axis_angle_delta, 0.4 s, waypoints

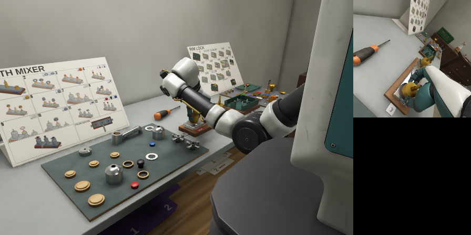R 539 -343 66, 0 1 -100, 16 -99 -1, 33, tips 14 22 124, 24 70 125, 6 70 125, -9 41 58, -21 41 53. Base. Camera 6 358 434, 61 -69 -39, -74 -67 2

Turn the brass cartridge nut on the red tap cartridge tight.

position: 0.1 -0.1 0.1; rotation: -0.02 0.01 -1.00 25.9; gripper: 1.8; thumb: 0.3 1.7 -0.4; index: -0.1 -0.7 -0.2; middle: 0.0 -0.8 -0.3; ring: -0.1 0.2 -0.2; little: 0.0 0.1 -0.2
base: 0.0 0.0 0.0
